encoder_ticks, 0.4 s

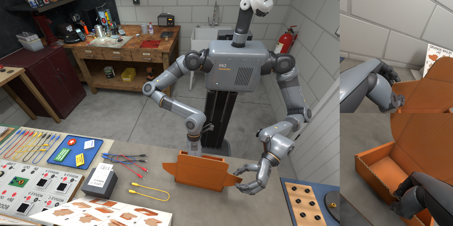R joints 18 58 -47 129 32 -76 59, 454 -159 46, -23 0 -97, 97 11 -23, 0, tips 17 37 123, 24 52 124, 6 49 123, -12 45 119. L joints 22 34 -35 111 33 -43 77, 605 8 168, 8 -82 -57, -100 -10 0, 30, tips 17 -24 123, 26 -70 124, 6 -71 124, -15 -71 121. Torso joints 723. Base. Camera 920 -190 831, -70 -15 -70, -16 99 -4
2255,2708,1515,3518,2408,1181,2715,0,17,37,123,24,52,124,6,49,123,-12,45,119,2302,2437,1649,3312,2429,1561,2927,30,17,-24,123,26,-70,124,6,-71,124,-15,-71,121,723,0,0,2048

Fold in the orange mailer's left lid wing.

2250,2705,1507,3507,2408,1186,2711,0,22,71,105,22,32,114,6,42,120,-12,43,118,2305,2435,1648,3308,2430,1560,2927,18,17,-30,124,24,-62,125,6,-63,125,-14,-63,121,722,0,0,2048
